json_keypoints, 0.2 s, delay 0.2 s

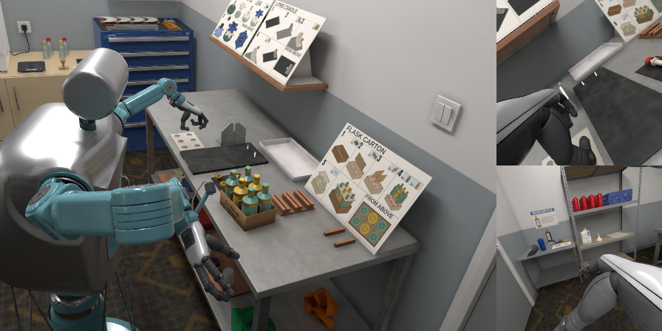R 456 -308 221, 77 -15 -61, -19 -98 0, 96, tips 15 -12 123, 21 106 124, 4 106 125. L 345 662 100, 5 -13 -99, -94 -34 0, 27, tips 16 -18 106, 16 -76 107, 6 -43 74. Base. Camera 387 -973 872, 11 86 -49, 99 -8 8
{"right": {"points": [362.8, -290.4, 295.1, 466.6, -251.5, 221.3, 444.9, -365.4, 221.7], "thumb": [15.0, -12.0, 123.1], "index": [21.2, 105.6, 124.3], "middle": [4.0, 106.3, 125.3]}, "left": {"points": [339.1, 677.1, 219.1, 322.9, 653.7, 100.2, 366.7, 669.6, 100.3], "thumb": [16.0, -17.9, 106.3], "index": [16.2, -75.9, 107.4], "middle": [6.0, -43.2, 74.4]}, "base": [0.0, 0.0, 0.000]}

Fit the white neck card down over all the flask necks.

{"right": {"points": [362.9, -290.3, 295.0, 466.8, -251.5, 221.1, 445.0, -365.4, 221.6]}, "left": {"points": [316.0, 740.1, 168.6, 295.6, 729.3, 48.5, 339.4, 745.1, 48.7], "thumb": [15.9, -17.6, 106.7], "index": [16.1, -75.6, 106.7], "middle": [5.7, -43.1, 75.1]}}
